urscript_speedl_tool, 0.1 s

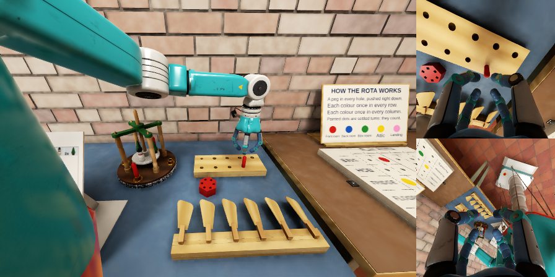R 368 -90 -150, -20 91 36, -96 -11 -26, 40, tips 0 -26 123, 27 0 123, 0 27 123, -27 0 123. L 137 270 432, 0 100 -1, 34 1 94, 30, tips 0 22 123, 22 0 123, 0 -22 123, -21 0 123. Base. Head 46 28. Camera 1165, 0 47 88, 100 0 0

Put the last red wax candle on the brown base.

speedl(in_tool([0.000, 0.000, 0.000, 0.00, 0.00, 0.00]), a=5) # right
rq_move(174) # right
set_thumb([0.000, 0.000, 0.000]) # right
set_index([0.000, 0.000, 0.000]) # right
set_middle([0.000, 0.000, 0.000]) # right
set_ring([0.000, 0.000, 0.000]) # right
speedl(in_tool([0.006, 0.009, 0.012, 0.00, 0.00, 0.00]), a=5) # left
rq_move(195) # left
set_thumb([0.000, 0.000, 0.000]) # left
set_index([0.000, 0.000, 0.000]) # left
set_middle([0.000, 0.000, 0.000]) # left
set_ring([0.000, 0.000, 0.000]) # left
set_base([0.000, 0.000, 0.00])
set_head([0.00, 0.00])
